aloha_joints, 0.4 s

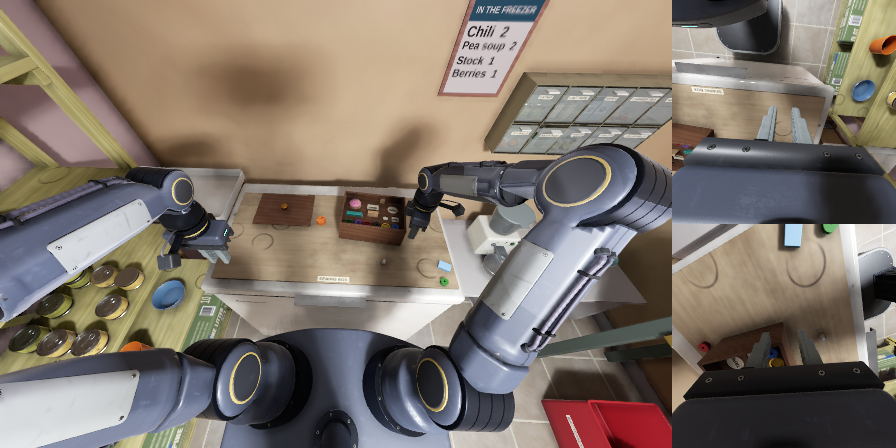R joints 1 33 1 97 -27 52 -55, 484 -236 132, 0 -1 -100, -95 32 -1, 39. L joints -1 -10 -3 121 -22 70 5, 292 288 263, 0 0 -100, 1 100 0, 20. Torso joints 581. Base. Head 2 53. Camera 46 3 737, 60 2 -80, 4 -100 0
[-0.015, -0.178, -0.061, 2.113, -0.381, 1.217, 0.085, 0.18, 0.020, 0.578, 0.011, 1.701, -0.474, 0.910, -0.958, 0.35, 0.581, 0.000, 0.000, 0.000, 0.036, 0.926]

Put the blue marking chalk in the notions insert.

[-0.016, -0.178, -0.060, 2.113, -0.382, 1.216, 0.087, 0.18, 0.198, 0.548, -0.042, 1.820, -0.483, 0.751, -1.053, 0.35, 0.581, 0.000, 0.000, 0.000, 0.036, 0.926]
